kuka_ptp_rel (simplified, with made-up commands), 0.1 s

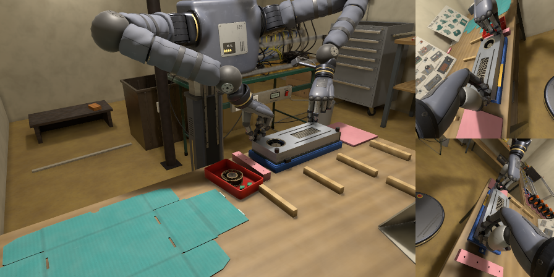R joints 102 53 -124 118 111 -33 -40, 410 -133 74, -1 0 -100, 7 100 0, 4, tips 14 35 124, 23 54 125, 7 55 125, -10 41 57, -22 41 51. L joints 115 47 -141 129 48 -23 50, 416 122 73, 1 0 -100, -57 82 0, 3, tips 14 -36 124, 24 -54 126, 6 -55 125, -10 -42 56, -22 -41 51. Torso joints 716. Base. Camera 1061 -686 468, -78 46 -43, 53 85 -4

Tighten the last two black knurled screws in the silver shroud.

R: PTP_REL {A1 1.33, A2 -0.49, A3 -1.98, A4 0.95, A5 -3.77, A6 2.17, A7 6.25}
R: GRIP(0.0)
R: SET_index({index_x 0.4, index_y -0.8, index_z -0.9})
L: PTP_REL {A1 0.51, A2 -0.57, A3 -1.26, A4 -1.08, A5 5.14, A6 2.94, A7 -7.17}
L: GRIP(0.0)
L: SET_thumb({thumb_x 0.0, thumb_y -0.9, thumb_z -1.0})
L: SET_middle({middle_x 0.0, middle_y 1.0, middle_z 0.0})
SET_torso({t1 1.4})
